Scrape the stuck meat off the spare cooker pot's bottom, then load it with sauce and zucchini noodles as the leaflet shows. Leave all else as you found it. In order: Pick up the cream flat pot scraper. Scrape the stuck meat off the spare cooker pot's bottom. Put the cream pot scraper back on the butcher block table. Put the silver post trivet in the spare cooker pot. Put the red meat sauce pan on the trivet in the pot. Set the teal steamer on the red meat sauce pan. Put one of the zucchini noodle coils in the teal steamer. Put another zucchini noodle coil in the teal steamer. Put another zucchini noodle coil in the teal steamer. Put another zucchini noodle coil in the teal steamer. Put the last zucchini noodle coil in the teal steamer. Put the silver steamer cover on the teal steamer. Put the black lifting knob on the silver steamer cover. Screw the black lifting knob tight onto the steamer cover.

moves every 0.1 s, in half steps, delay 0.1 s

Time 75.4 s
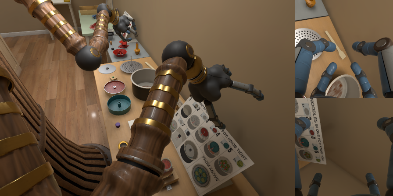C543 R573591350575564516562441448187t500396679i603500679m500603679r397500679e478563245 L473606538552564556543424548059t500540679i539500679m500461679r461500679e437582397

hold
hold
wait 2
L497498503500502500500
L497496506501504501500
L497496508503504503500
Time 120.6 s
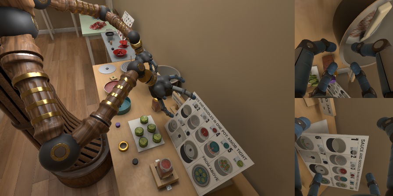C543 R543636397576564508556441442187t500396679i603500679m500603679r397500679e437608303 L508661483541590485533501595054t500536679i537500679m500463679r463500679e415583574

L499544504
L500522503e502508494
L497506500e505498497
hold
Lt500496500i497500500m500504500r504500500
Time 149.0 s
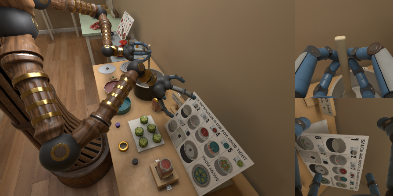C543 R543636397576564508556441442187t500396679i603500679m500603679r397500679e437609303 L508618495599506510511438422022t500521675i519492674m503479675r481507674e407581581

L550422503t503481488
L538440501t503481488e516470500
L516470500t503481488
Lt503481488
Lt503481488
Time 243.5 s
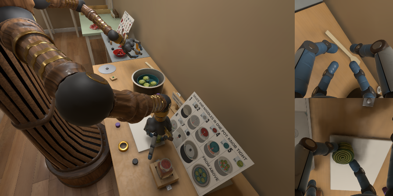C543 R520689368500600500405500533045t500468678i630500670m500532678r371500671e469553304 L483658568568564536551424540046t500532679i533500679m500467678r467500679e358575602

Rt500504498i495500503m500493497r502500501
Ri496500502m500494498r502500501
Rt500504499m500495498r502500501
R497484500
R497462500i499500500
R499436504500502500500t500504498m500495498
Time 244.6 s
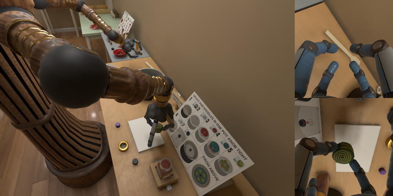C543 R519666374499600499408500539047t500467679i623500673m500533678r376500673e469537304 L483658568568564536551424540046t500532679i533500679m500467678r467500679e358575602

R494442590496512505500i505500497r496500497
R495454595496512505500r496500498
R494466600497512503500t500503499i503500498r497500498e551494567
R494472603497512503500e553496577
R494478603497510503500e552502581
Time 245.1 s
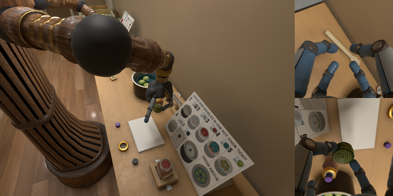C543 R519651398496600496413499550047t500467679i630500670m500534678r370500669e480530318 L483658568567564536551424541046t500532679i533500679m500467678r467500679e358575602

R494486603500510503500e548510583
R494490605500512503500e545516586
R493494604497512503500e543516592
R493496604497510500500e539518593
R494498605497510500500e534522595
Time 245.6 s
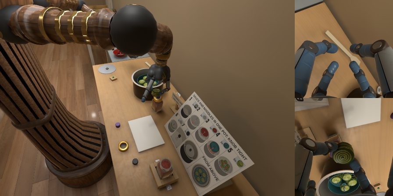C543 R517647430493600494420498560047t500467679i631500669m500534679r369500669e495532346 L483658568567564536551424541046t500532679i533500679m500467678r467500679e358575602

R493500604499512502500i502500499r498500499e531522603
R494502603499512502500e525524600
R494502603499510502500e519526598
R494502603499510502500t500502499e515526605
R494506603497512500500e510528606
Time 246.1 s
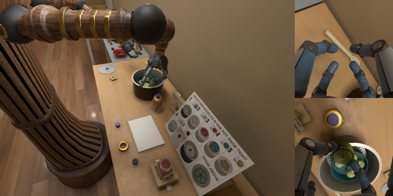C543 R516648456490599493426498567047t500467679i633500668m500534679r367500668e500537367 L483658568567564536551424541046t500532679i533500679m500467678r467500679e358575602

R494508603498512499500e504528606
R495516601498512499500e499534609
R495522598497512500500t500503499e492540608
R495530577500510500500i499500501m500496498r501500501e490538589
R496534544501506498500i498500501r502500501
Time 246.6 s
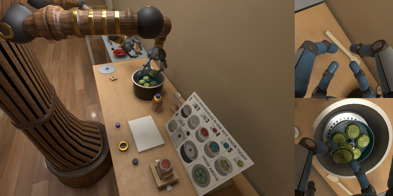C543 R515652484488599490435500576047t500467678i633500668m500534679r367500668e500544396 L483658568568564536551424541046t500532679i533500679m500467678r467500679e358575602

R498526514501502498500
R500512500i498500501r502500501
R498500496501500498500t500504498i498500502m500495498r502500501
R498498496i496500502m500494498r504500502
Ri495500503r505500503
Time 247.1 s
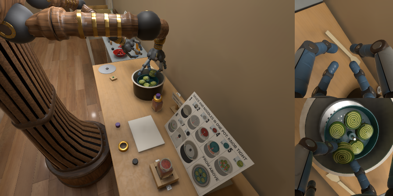C543 R514657491488599490437500577047t500467678i630500669m500533678r370500669e499549403 L483658568568564536551424541046t500532679i533500679m500467678r467500679e358575602

Rt500505499i496500502m500493498r505500503
Ri495500503r505500503
R498498496t500505498i495500503r505500503
Rt500503498m500495498r503500502
Rt500502499i501500499m500496499r499500499
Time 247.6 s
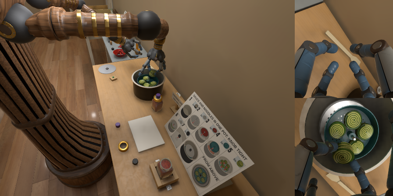C543 R514658491488599490437500577046t500468679i623500674m500533678r377500674e499549403 L483659568568564536551424541046t500532679i533500679m500467678r467500679e358575602

Rt500501500i506500496m500497499r494500497
R500498497i509500495m500498499r491500495
R500502497i510500494r491500494
R497524500t500501499i509500495m500499499r492500494
R497546503i507500495r492500495
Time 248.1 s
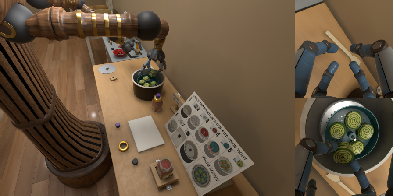C543 R515658491488599490437500577047t500467679i632500669m500534679r369500669e499550403 L483658568568564536551424541046t500532679i533500679m500467678r467500679e358575602

R499558502i506500496m500499500r493500495e492538525
R500558497t500503499i503500498m500496499r497500498
R500550497t500505498i498500501m500493497r503500502
R497540497t500504499i498500502m500495498r505500503
R498522496t500501500i501500500m500499499r501500501
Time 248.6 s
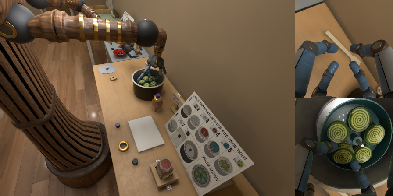C543 R515672492488599490437500577047t500468678i638500665m500534679r362500664e497558407 L483659568568564536551424541046t500532679i533500679m500467678r467500679e358575602

Rt500499500m499502500r498500498
R498500499t500498500m498503501r497500498
Rt500497500m498504501
hold
Rm498505501
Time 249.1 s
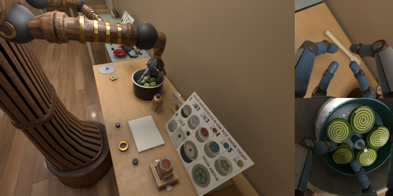C543 R515675491488599491437499577050t500464679i637500665m502534678r362500664e497560406 L483658568568564536551424541046t500532679i533500679m500467678r467500679e358575602

Rm498506501
Rm497506501
Rm497507502
Rm497508502
Rm496508502
Rm496509502
hold
R497486500m495509503
R496464502m495510503e502478507
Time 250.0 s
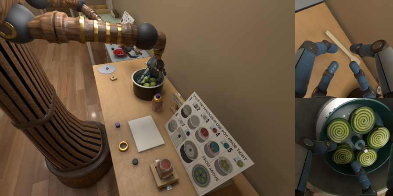C543 R515675491488599491437500577052t500464679i637500665m501535678r362500664e497560406 L483658568568564536551424541046t500532679i533500679m500467678r467500679e358575602

R498438499500502497500t500494500i504500497m496513501r498500498e505456497
R501416490499500492500t500488500i505500496m502509499r495500496
R502412470499500486500t500484500i505500495m503510498r494500495
R504420443500500482500t500483500i505500495m503511499r494500496e511426441 Le504500501
R509436418503500479500i505500496e508426426
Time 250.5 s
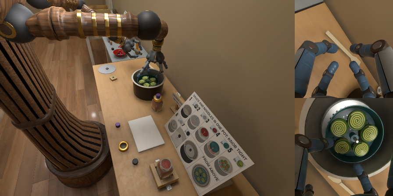C543 R515659489494599491437504577079t500452679i641500662m499551679r358500661e500547401 L483659568568564536551424541046t500532679i533500679m500467678r467500679e358575602

R512456405503498479500i503500497r498500498e504436419
R513474398500498479500i503500497r499500499e498444419 L484492497497498503500
R513486395500500479500i505500496e495458420 L457482495490494505500
R512490394501500477500i503500497e491462421 L430478493485488508500
R511496391501500477500e488468421 L408482490480486512500
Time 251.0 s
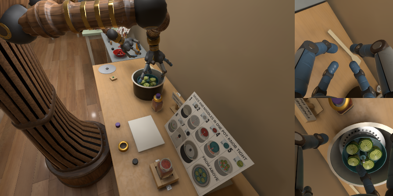C543 R519648464516598493438516577099t500441679i639500664m500559679r354500658e500528378 L479657568566567535551426544046t500532679i533500679m500467678r467500679e355573602

R513498393501498477500i505500496e486474425 L398488490478484513500
R514500394501498477500i504500497e483478428 L396492490480482514500
R516502392501500477500e480482428 L397496488480482517500
R514502394501500477500i505500496 L397498491479482519500
R513500393501500477500i504500496e474516407 L400500491479482519500
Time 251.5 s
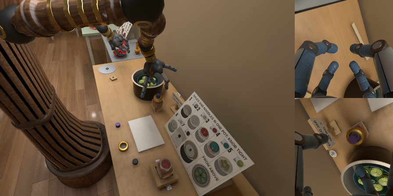C543 R525647432539592495443529577099t500441679i642500661m500559679r354500657e494519351 L449654565550581529551445566046t500532679i533500679m500467678r467500679e332565604

R513502393500500476500e469536392 L403502491478482523500
R513502393500500476500i504500497 L407506489476482525500
R514504394502500476500 L413512491478482526500
R516506395502500476500i503500497 L416520494478484526500
R514510394500500476500 L420530495477484527500e477482496
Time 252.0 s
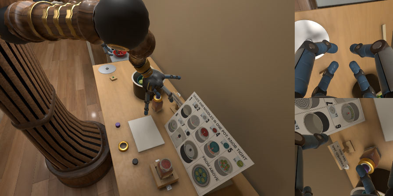C543 R529647407557582496449539577099t500441679i645500658m500559679r354500657e485525328 L425656562531593519547467582046t500532679i533500679m500467678r467500679e321557603

R513518395500498476500 L427544496478482529500
R511532401502498476500e447548423 L440558496481482528500
R509542418501500477500e451572432 L460562497484484525500
R506548447500500482500e454596443 L480556499486488520500
R504538474500500487500e464584462 L490538499491492513500
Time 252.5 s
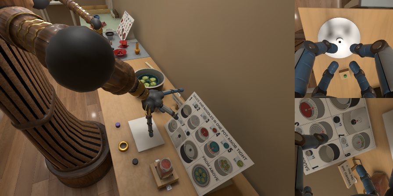C543 R533654380573568498457548577099t500440679i646500657m500559679r354500657e471535306 L407669561506600504538494592046t500532679i533500679m500467678r467500679e318558602

R501518490 L494516500496496507500
hold
hold
hold
hold
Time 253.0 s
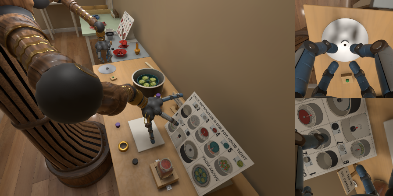C543 R534659377577564498460550577099t500441679i646500657m500559679r354500657e466546300 L406675561500600500534500594046t500532679i533500679m500467678r467500679e321560603

L503532497
L507564495t500498500i498500500m500502500r502500500
L507574495t500498499i497500499m500503499r504500499
L504568495t500494497i491500496m500509496r510500496
L501556496t500500501i499500500m500500501r501500500
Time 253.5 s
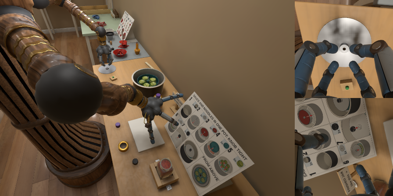C543 R534659377577564498460550577099t500440679i646500657m500559679r354500657e466546300 L407686560499600500534500594043t500531678i531500678m500469678r469500679e324568602

L497540497t500497500i496500499m500504499r504500499
L498520499t500494498i492500497m500508497r508500497
L498506499t500501500i503500501m500498501r497500501
Lt500504502i505500503
Lt500502502m500496503r494500503
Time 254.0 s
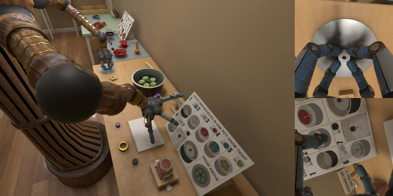C543 R534659377577564498460550577099t500441679i646500657m500559679r354500657e466546300 L408695559500600500535500594030t500525677i524500676m500476676r477500676e326575600

Lt500493501m500506501r497500501
Lt500489500m500511500
Lt500488500i501500500m500512500
Lt500497498i494500497m500504497r505500498
Lt500490492i481500491m500515489r518500492
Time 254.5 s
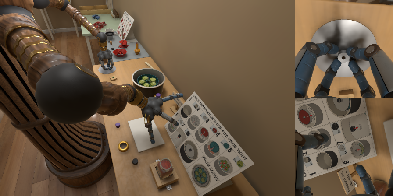C543 R534659377577564498460550577099t500441679i646500657m500559679r354500657e466546300 L408695560500600500535500594023t500521680i530500679m500478680r470500678e326574601

Lt500482487i471500484m500527481r528500485
Lt500480487i474500484m500529480r526500484
Lt500481488i477500486r522500486
Lm501528482
hold
hold
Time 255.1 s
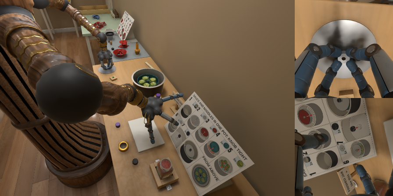C543 R534659377577564498460550577099t500440679i646500657m500559679r354500657e466546300 L408695559500600500535500594021t500520677i521500675m499479677r479500675e326575600

L500472500
L501442498
L506418492
L516406485
L529406475
